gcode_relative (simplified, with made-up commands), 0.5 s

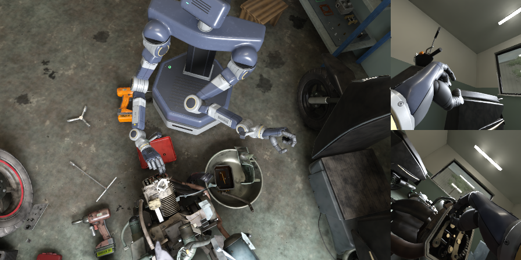R 616 -32 355, 70 57 -42, 20 41 89, 4, tips 15 37 124, 24 57 125, 6 55 124, -10 42 56, -22 42 51. L 453 483 677, 66 75 4, 40 -32 -86, 12, tips 18 -28 106, 17 -66 108, 6 -43 74, -10 -40 66, -22 -39 60. Base. Camera 881 62 1641, -38 1 -92, -24 97 11

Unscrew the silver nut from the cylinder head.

T1 G91 G1 X0.8 Y-1.2 Z-0.1 A-45.9 B-19.5 C33.6 S0.0
T1 M100 (ring) 0.4 1.7 -0.8
T2 G91 G1 X0.0 Y0.0 Z0.0 A0.0 B0.0 C0.0 S12.8
